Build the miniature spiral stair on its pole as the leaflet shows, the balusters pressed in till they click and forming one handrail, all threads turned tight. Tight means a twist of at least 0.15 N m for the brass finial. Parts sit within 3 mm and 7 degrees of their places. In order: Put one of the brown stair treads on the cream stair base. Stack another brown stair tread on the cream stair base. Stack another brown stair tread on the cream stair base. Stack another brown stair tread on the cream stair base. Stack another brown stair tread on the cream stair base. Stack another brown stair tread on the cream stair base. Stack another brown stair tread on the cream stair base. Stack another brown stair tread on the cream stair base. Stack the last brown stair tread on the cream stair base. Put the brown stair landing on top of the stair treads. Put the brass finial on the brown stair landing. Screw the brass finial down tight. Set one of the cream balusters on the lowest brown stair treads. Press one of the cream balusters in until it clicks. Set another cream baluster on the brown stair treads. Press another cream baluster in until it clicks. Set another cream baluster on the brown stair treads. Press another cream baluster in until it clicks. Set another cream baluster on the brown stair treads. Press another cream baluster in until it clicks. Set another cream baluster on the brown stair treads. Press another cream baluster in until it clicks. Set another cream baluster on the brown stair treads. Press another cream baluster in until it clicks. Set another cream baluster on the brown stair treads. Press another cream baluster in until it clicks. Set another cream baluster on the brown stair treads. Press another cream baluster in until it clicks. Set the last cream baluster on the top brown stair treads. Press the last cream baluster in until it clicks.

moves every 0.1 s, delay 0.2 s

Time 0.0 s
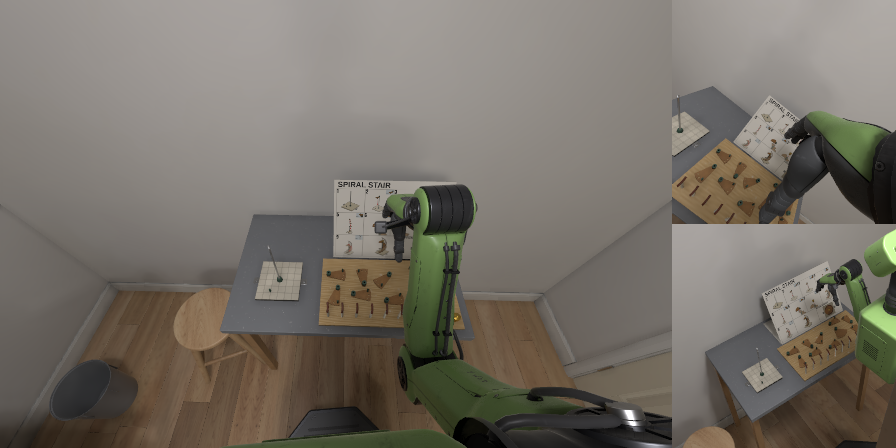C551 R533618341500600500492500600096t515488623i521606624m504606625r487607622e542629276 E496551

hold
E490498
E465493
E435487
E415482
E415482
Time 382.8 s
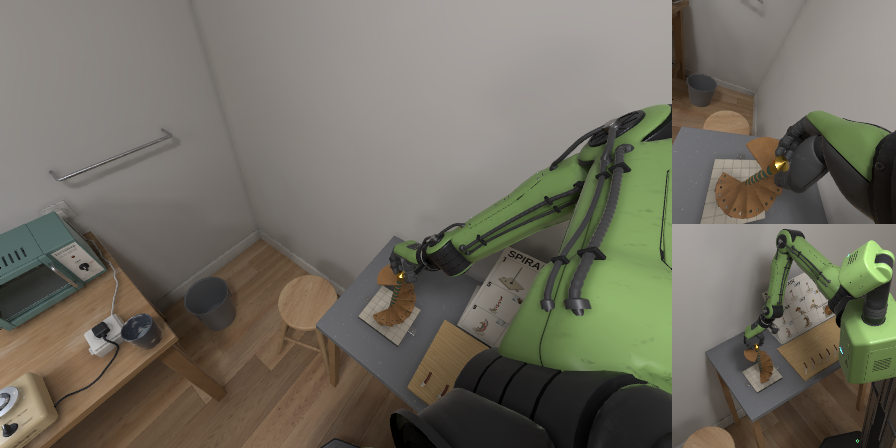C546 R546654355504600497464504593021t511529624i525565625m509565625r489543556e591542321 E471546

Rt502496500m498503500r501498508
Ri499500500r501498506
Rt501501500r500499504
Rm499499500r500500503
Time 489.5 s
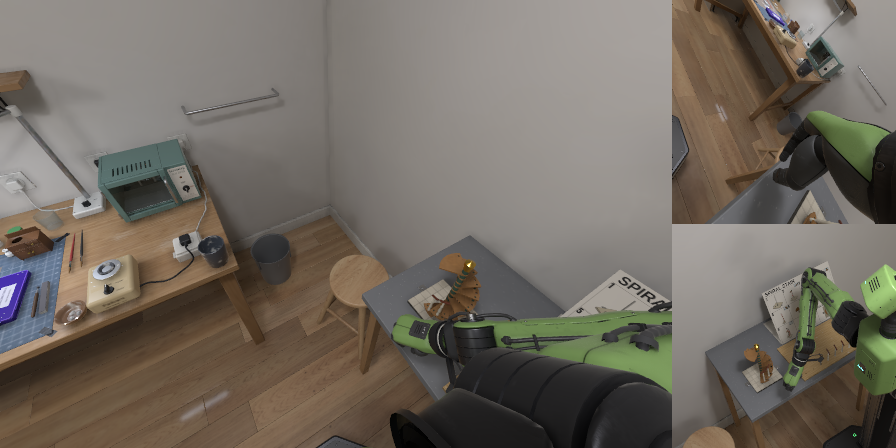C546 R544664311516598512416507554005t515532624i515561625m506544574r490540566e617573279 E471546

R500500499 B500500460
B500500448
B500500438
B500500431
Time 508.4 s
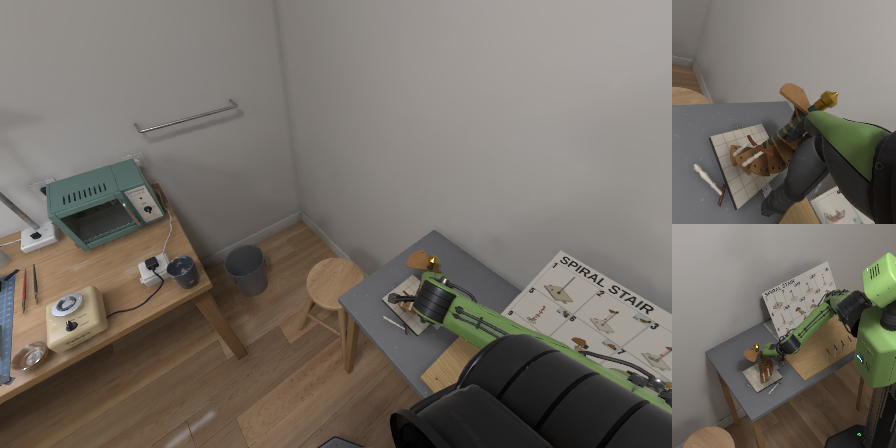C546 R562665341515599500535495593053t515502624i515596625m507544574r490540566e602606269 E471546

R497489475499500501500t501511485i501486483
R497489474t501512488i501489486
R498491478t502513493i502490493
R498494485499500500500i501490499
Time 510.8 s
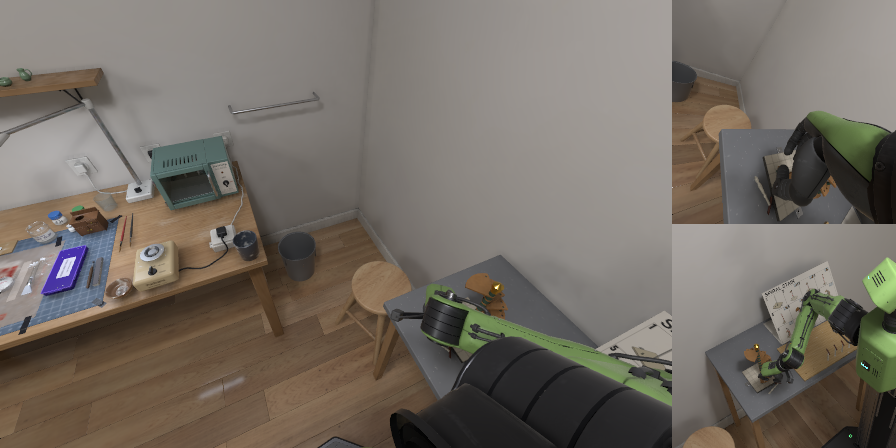C546 R561659328513599498535497594008t517531606i518564608m506543574r490540566e608598267 E471546

R528513506492493484500
R530513507492492483500
R524509505493494487500
R513504503496497493500
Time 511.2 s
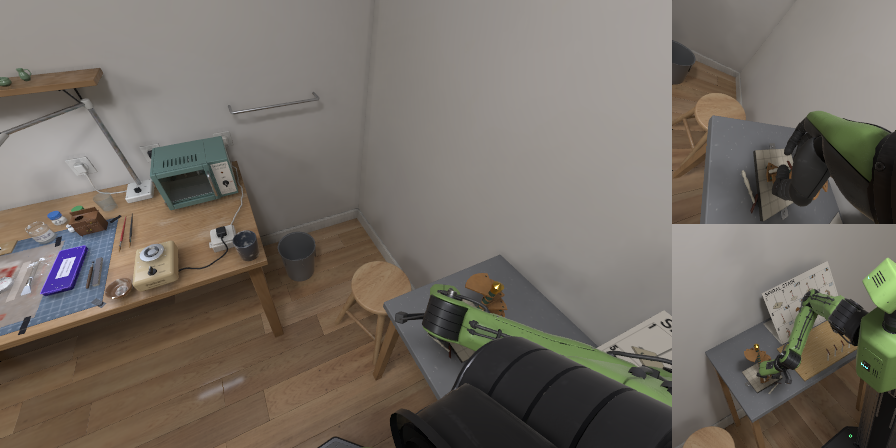C546 R571664330532594491526500597008t517531606i518564608m506543574r490540566e608599268 E471546

R504501501499499497500
hold
hold
R500500500500500500500
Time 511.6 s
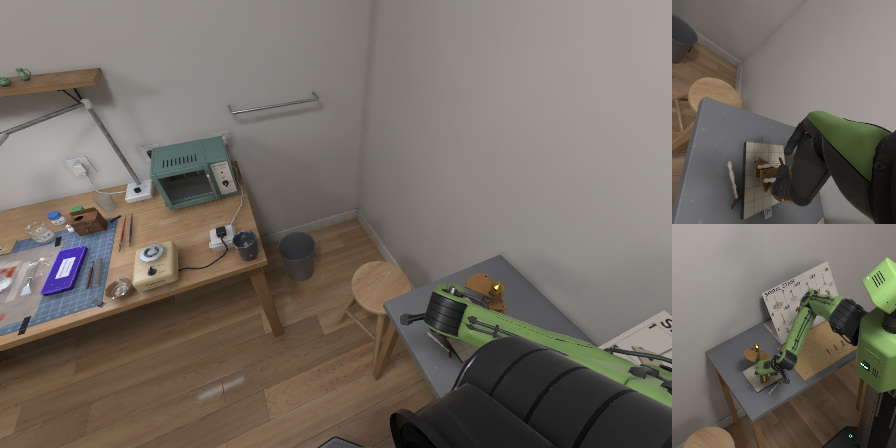C546 R574664331537592490524501597008t517531606i518564608m506543574r490540566e608599268 E471546

R500503500e500503500
R500510500e500510500
R500518499e500518500
R499525499e499524499
R499529500e498527497
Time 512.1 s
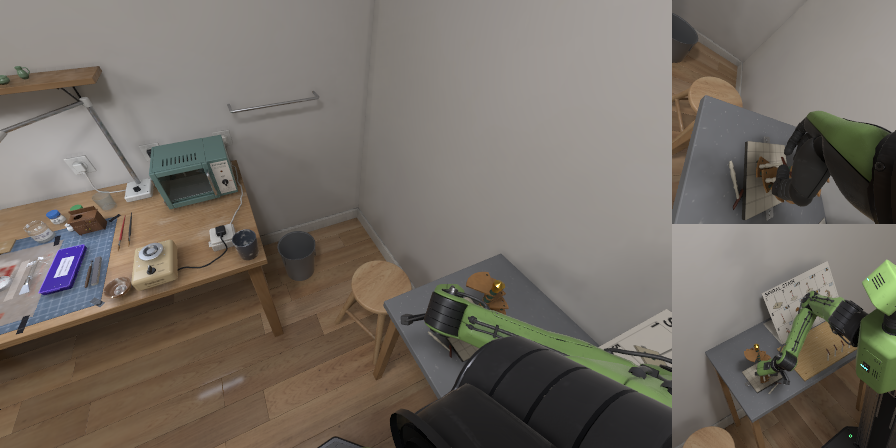C546 R574665331537592490524501597008t517531606i518564608m506543574r490540566e608598268 E471546

R499527500e498526498
R499524500e499524499
R499523500e500523500
R499523500e500522500
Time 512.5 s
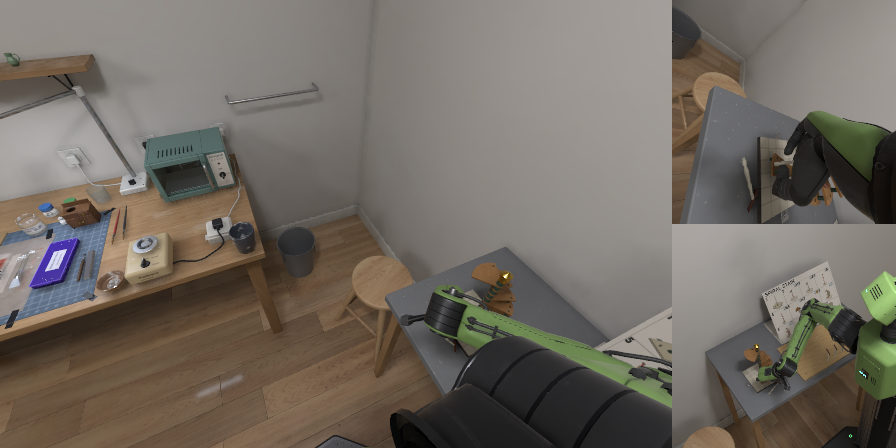C546 R574666331536593489524502597008t517531606i518564608m506543574r490540566e607600268 E471546

R499522499e500522500
R499522499e500522500
R500520500e501521501
R500515500e502517502
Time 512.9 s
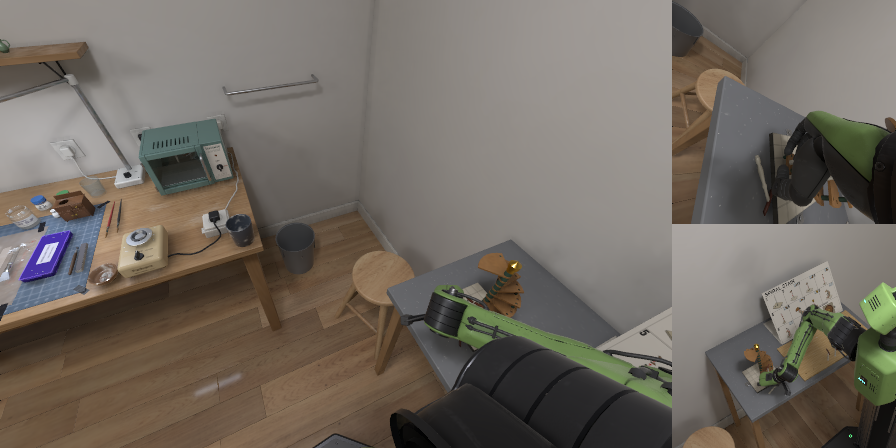C546 R574665331536593489524502597008t517531606i518564608m506543574r490540566e608599268 E471546

hold
hold
hold
hold
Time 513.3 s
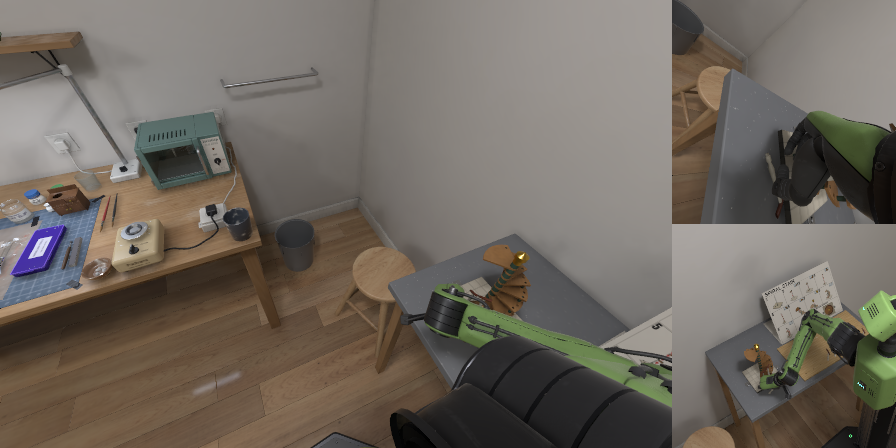C546 R574664331537592490524501597008t517531606i518564608m506543574r490540566e608599268 E471546

R500501500
hold
R500499501
R500497501501500500500
hold
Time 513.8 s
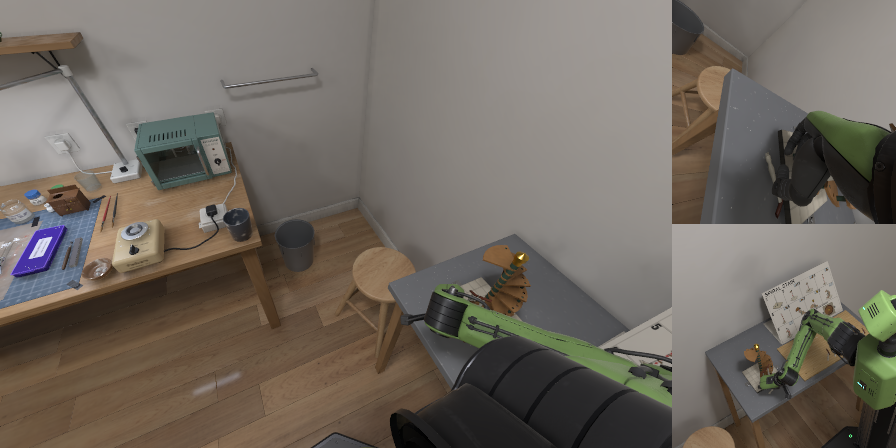C546 R574664331537592490524501597008t517531606i518564608m506543574r490540566e608599268 E471546

hold
hold
R500502500
R500508500e501508501
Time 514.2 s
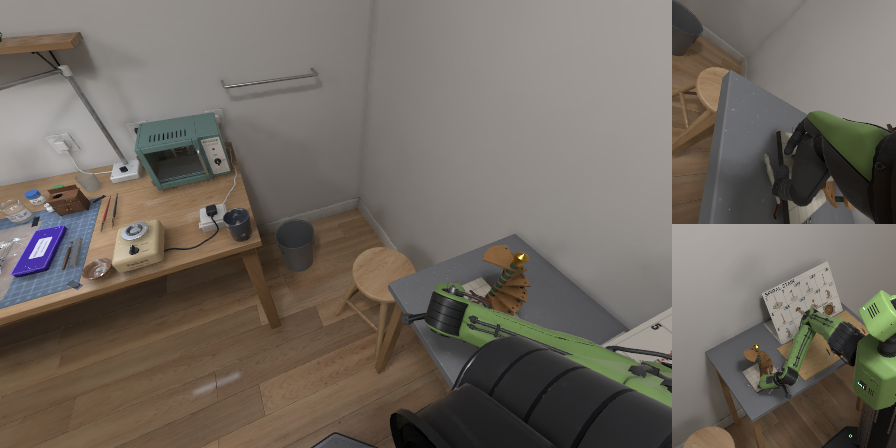C546 R574664331537593490524501597008t517531606i518564608m506543574r490540566e608598269 E471546

R500515500e501515501
R500518500e501518501
R500514500e500514501
Re500507501
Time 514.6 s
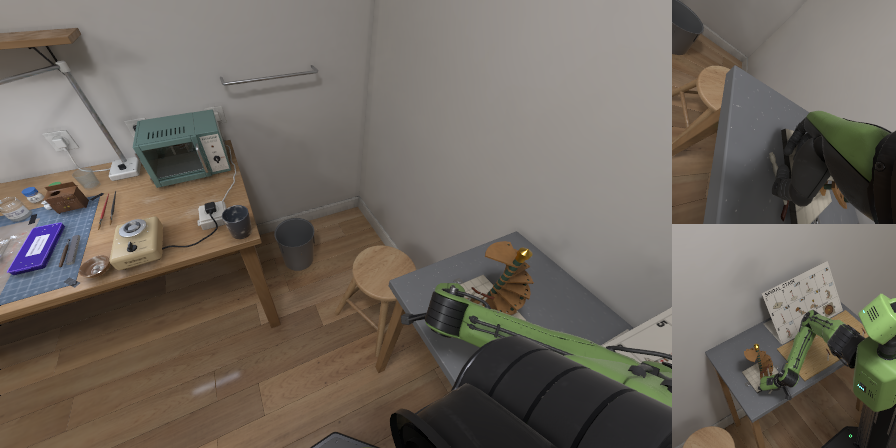C546 R574664331537593490524501597008t517531606i518564608m506543574r490540566e608597269 E471546

hold
hold
hold
hold
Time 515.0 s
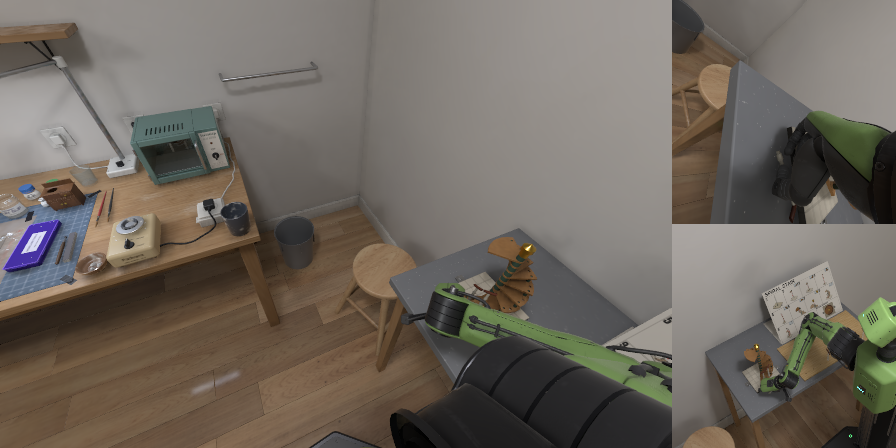C546 R574664331537593490524500597008t517531606i518564608m506543574r490540566e608598269 E471546

R500501500
R500503500e500504500
R500504500e500505501
hold
R500500500500499500500
hold
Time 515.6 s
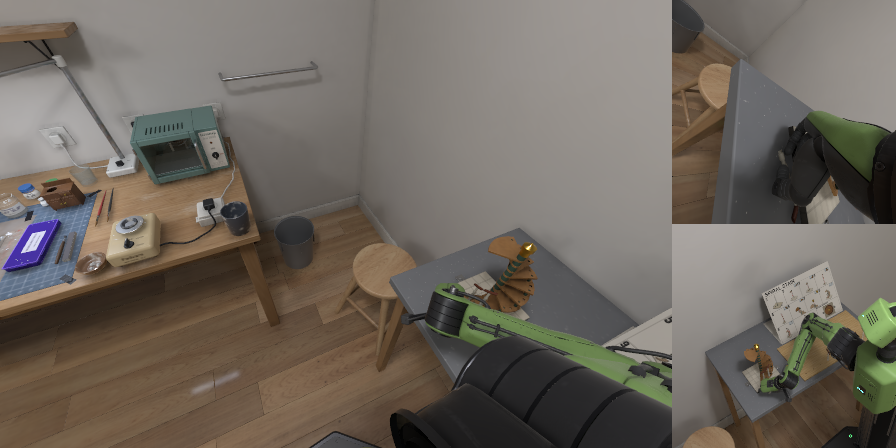C546 R574664331537593490524500597008t517531606i518564607m506543574r490540566e608598269 E471546

hold
hold
R499501500
hold
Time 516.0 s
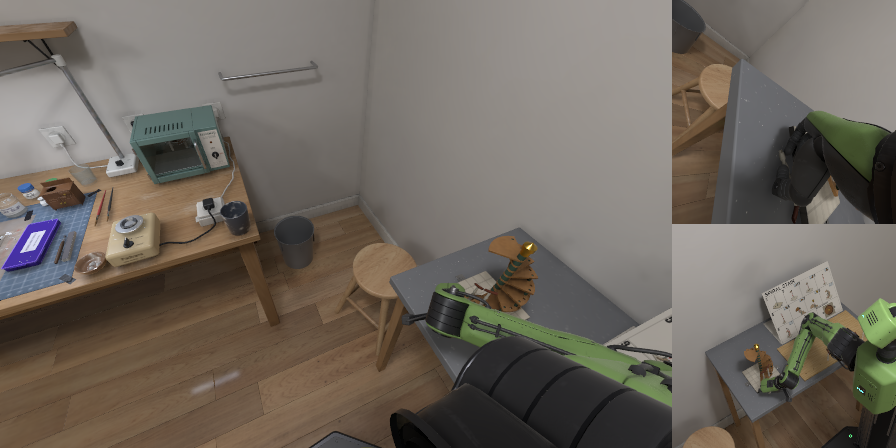C546 R574664331537592491523500597008t517531606i518564607m506543574r490540566e609597269 E471546

R500501500i500500501
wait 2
Rt500505500i500496501
hold
Ri500495500
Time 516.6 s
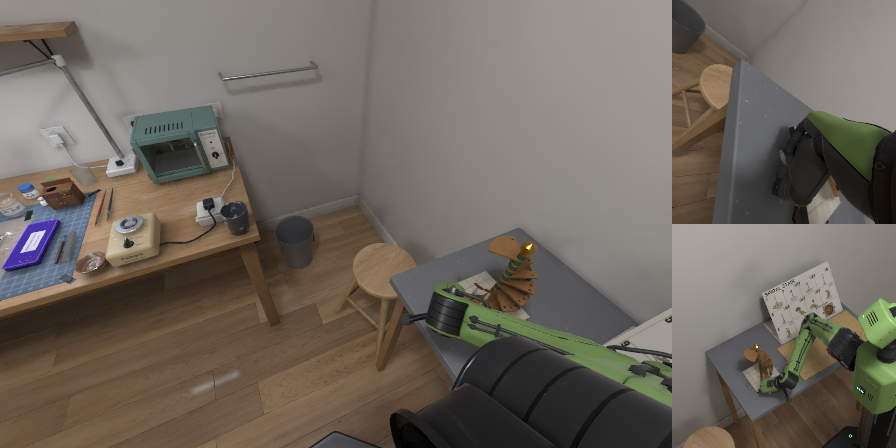C546 R574664331537593491523500597007t517531606i518563607m506543574r490540566e609598269 E471546

Rt500499500i500498500
Rt500499499i500498499m500500499r500500499
Rt501501498i501497499m500500497r500500497
hold
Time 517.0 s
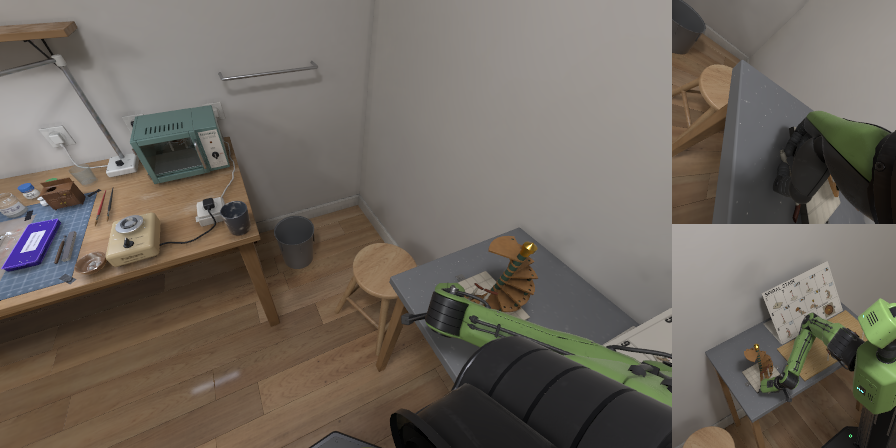C546 R574664331537593491523500597003t517533606i518561607m506543574r490540566e609598269 E471546

R500501499t500503499m500500497r500500497
Ri500497500m500500497r500500497
Rm500500497r500500497
Rt500503499m500500497r500500497
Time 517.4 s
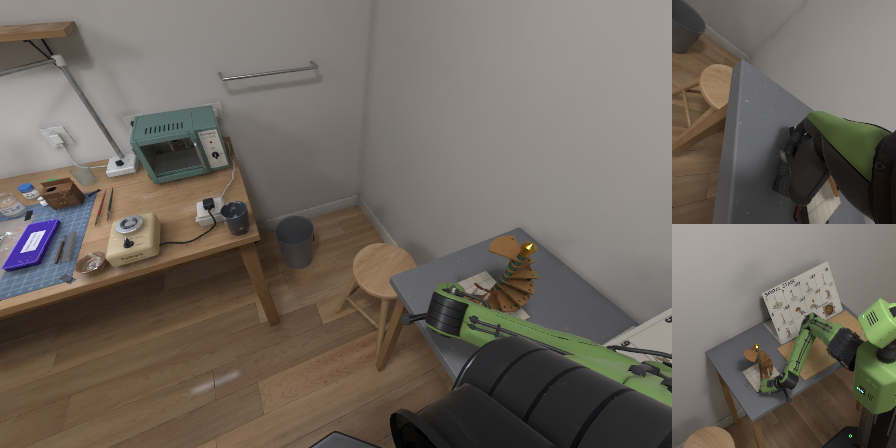C546 R574664331537593491523501597002t518534606i518559607m506543570r490540562e609598269 E471546

Rm500500497r500500497
R499501499m500500497r500501498
R497501499t500504498m500501498
R494500498499500500500
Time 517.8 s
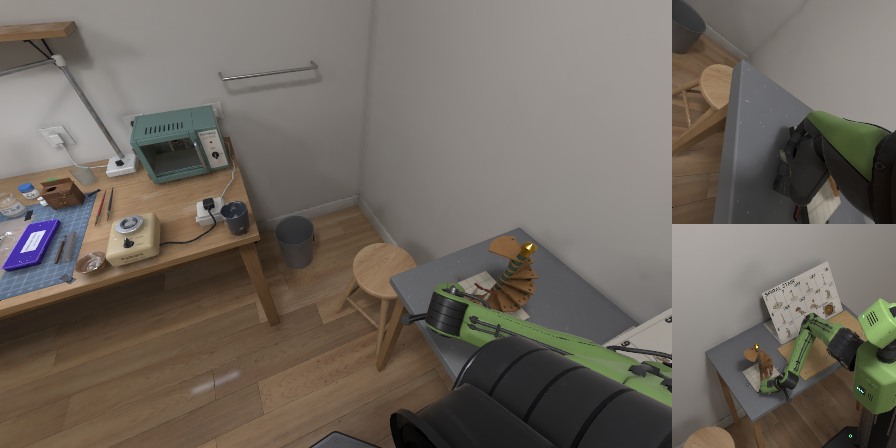C546 R574664331537593491523501597002t518534606i518559607m506543566r490540559e608598269 E471546

R492500497499500500500i501497499m500501499r500501499
R491500497499500501500t500502499
R490499498499499501500t499501500i500498500
R491499498499499501500t500500501m500500502r500500501
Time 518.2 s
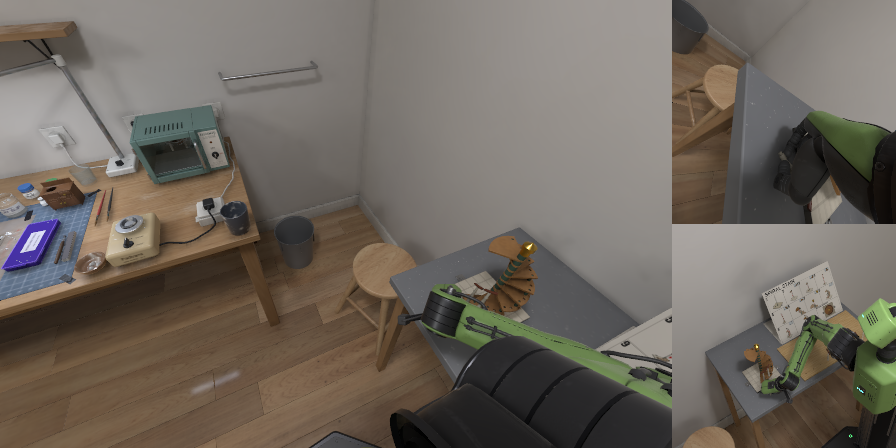C546 R571664330535593489523503597000t518537605i519557607m506544565r490542558e606601267 E471546

R491500497499500501500r500500502
R492500497499500501500t500501500
R492500498i500499500m500500502
R494500498499499500500r500500501
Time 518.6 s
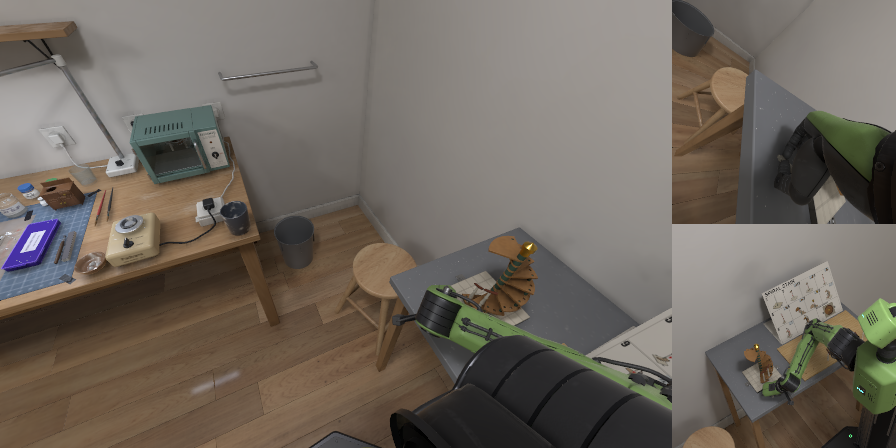C546 R567663329534593488523505597000t518537606i519556607m506544566r490542559e604605266 E471546

hold
R498501499500500500500i500498499
R499501500
hold
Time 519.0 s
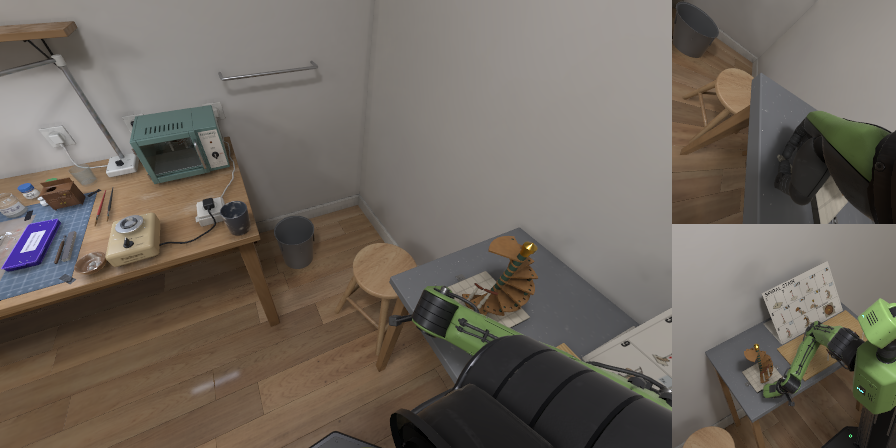C546 R565663328533593487522506597000t517537605i519556607m506544568r490542560e603607265 E471546

hold
R500499500
R500494500t501502500e501495501
R500486500e501487501
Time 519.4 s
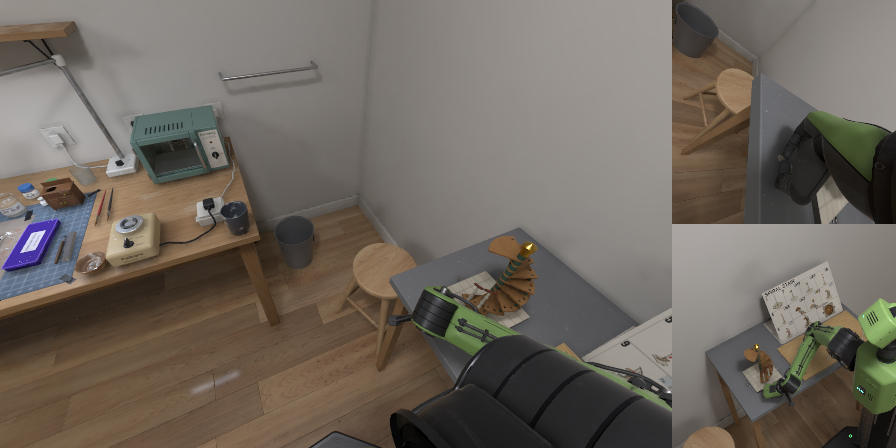C546 R565663328533593487522506597000t517537606i519556607m506544568r490542560e603607265 E471546

R500480500e501480500
R500480500e500479500
R500486500t500501499e500485500
hold
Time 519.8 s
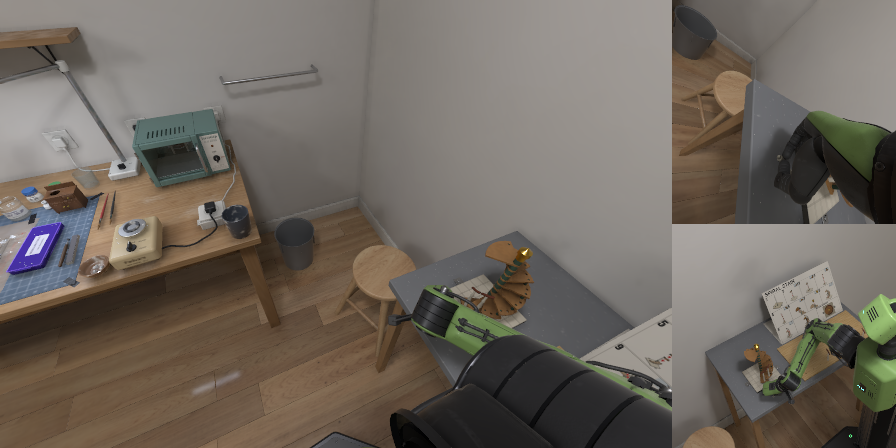C546 R565663328533593487522506597000t518538606i519556607m506544568r490542560e603606266 E471546

hold
hold
hold
R499499502501503501500
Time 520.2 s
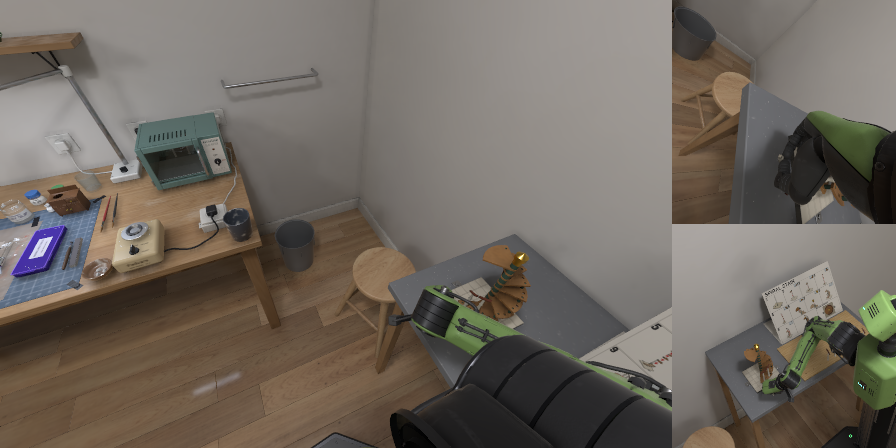C546 R565663328533593487522506597000t518538606i519556607m506544568r490542560e603606265 E471546

R498500504501505501500
R497500506501509502500
R496500508502511503500
R495500509502512503500
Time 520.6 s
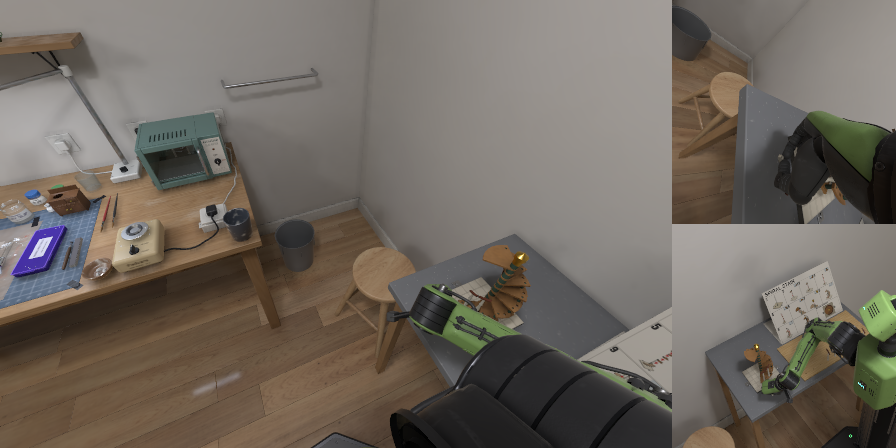C546 R564663330531594486529505596000t518538606i519556607m506544568r490542560e600609266 E471546

R496499509502512503500
R496499509503512503500
R496500509503512504500
R496500508503512504500
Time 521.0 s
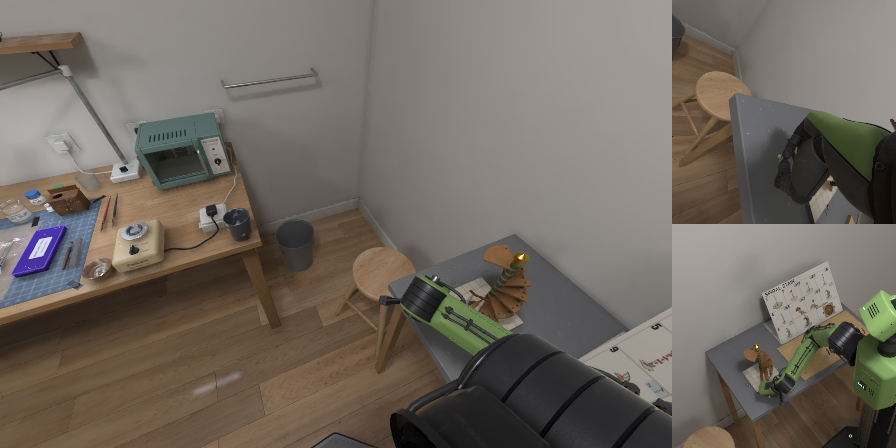C546 R562663334522596484547504588000t518538606i519556607m506544568r490542560e595614268 E471546

R496499508504511504500
R496499509504511504500
R496500508505511504500t499501500
R496500508505511505500
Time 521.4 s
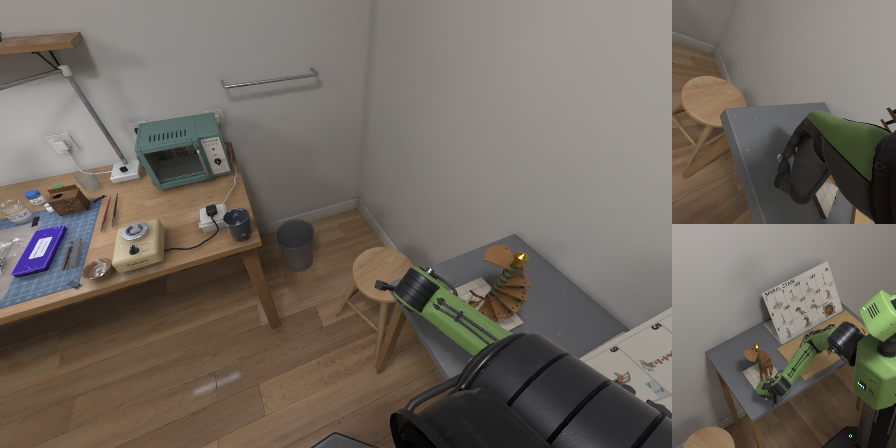C546 R560663337515598486560502580000t518538605i519556607m506544568r490542560e591617271 E471546

R497500507506510505500
R497500507506510505500i500498500
R497500507507509505500
R496500506508508506500
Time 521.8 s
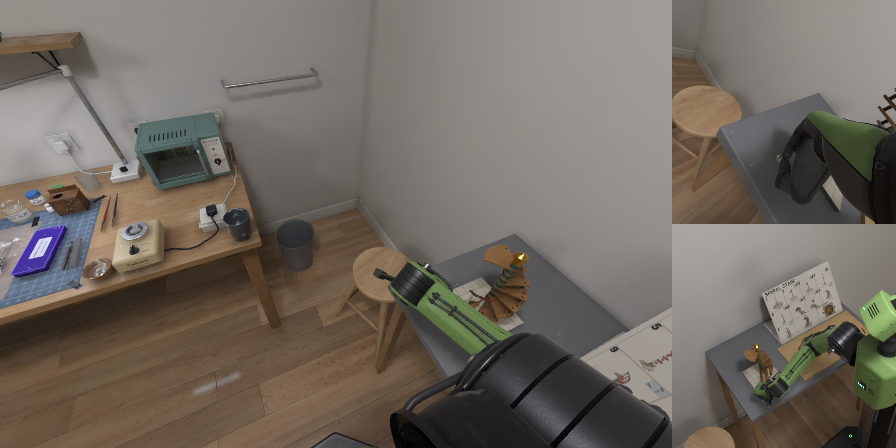C546 R558663340506600492571501570000t517538606i519555607m506544568r490542560e589619272 E471546

R497500505508507506500t500502499
R498500503508506506500
R499500503508505506500
R499500502507503505500i501498499
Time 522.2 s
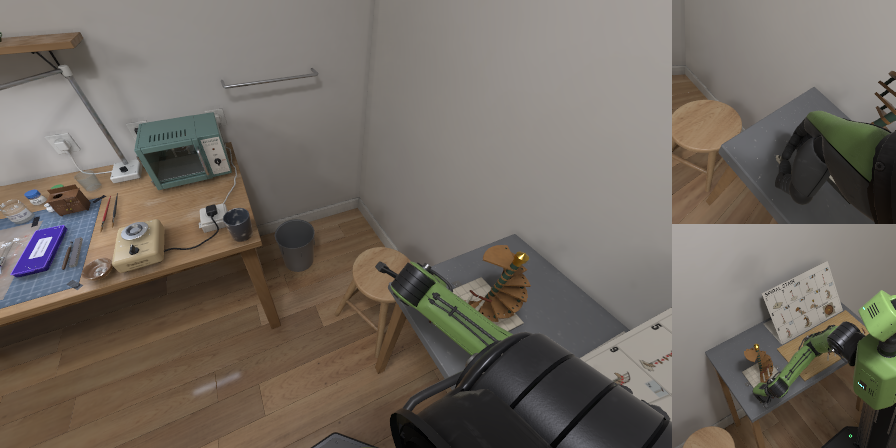C546 R557663343497600503578501562000t517538606i519555608m506544568r490542560e590618271 E471546

R499500501504502503500
R499500501502501502500t501501500
hold
hold
